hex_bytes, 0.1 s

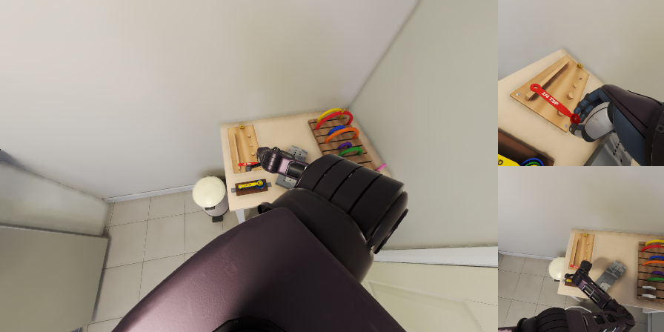R 50 629 357, -2 100 1, -10 -1 99, 12, tips 13 25 104, 20 53 105, 6 45 105, -8 35 51, -17 31 48. Base. Head -40 62. Camera 704, 0 88 47, 100 0 0

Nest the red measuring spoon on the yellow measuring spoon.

81273B7F77FF7FE7C4FFF800800800800800800800800800800800800800800800800800800800800
